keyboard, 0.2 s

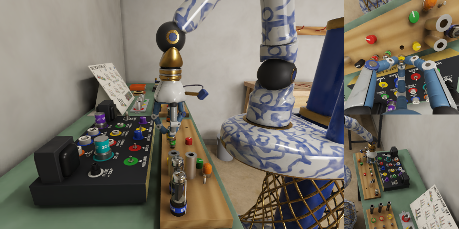R -3 210 474, 0 100 0, -74 0 -67, 17, tips 0 -17 146, 14 8 147, -15 8 146. Base. Camera 318, 0 32 95, 100 -1 0

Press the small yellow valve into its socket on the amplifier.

> a36 r25 w15 x15
